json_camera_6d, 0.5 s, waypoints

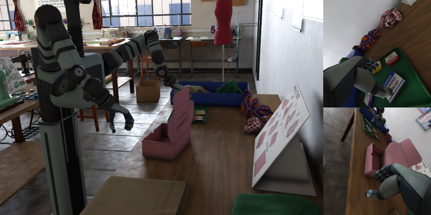R -158 80 1232, 4 96 29, 83 -19 52, 40, tips 13 13 105, 18 65 105, 3 65 105, -11 66 102. L 106 -26 1712, 5 96 29, -98 9 -15, 68, tips 13 1 104, 18 -79 105, 3 -79 105, -10 -80 102. Base. Camera 577, -4 -95 -29
{"right": {"position": [-0.158, 0.080, 1.232], "rotation": [-0.553, -0.219, 0.804, 0.832, -0.187, 0.522], "gripper": 0.040, "thumb": [0.013, 0.013, 0.105], "index": [0.018, 0.065, 0.105], "middle": [0.003, 0.065, 0.105], "ring": [-0.011, 0.066, 0.102]}, "left": {"position": [0.106, -0.026, 1.712], "rotation": [0.167, 0.277, -0.946, -0.985, 0.093, -0.147], "gripper": 0.068, "thumb": [0.013, 0.001, 0.104], "index": [0.018, -0.079, 0.105], "middle": [0.003, -0.079, 0.105], "ring": [-0.010, -0.080, 0.102]}, "base": [0.000, 0.000, 0.000]}

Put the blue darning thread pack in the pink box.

{"right": {"position": [-0.158, 0.080, 1.231], "rotation": [-0.553, -0.219, 0.804, 0.832, -0.186, 0.522], "gripper": 0.040, "thumb": [0.013, 0.013, 0.105], "index": [0.018, 0.065, 0.105], "middle": [0.003, 0.066, 0.105], "ring": [-0.011, 0.067, 0.102]}, "left": {"position": [0.098, 0.028, 1.748], "rotation": [0.337, 0.259, -0.905, -0.941, 0.134, -0.312], "gripper": 0.067, "thumb": [0.013, 0.001, 0.104], "index": [0.018, -0.079, 0.105], "middle": [0.003, -0.079, 0.105], "ring": [-0.010, -0.079, 0.102]}, "base": [0.000, 0.000, 0.000]}
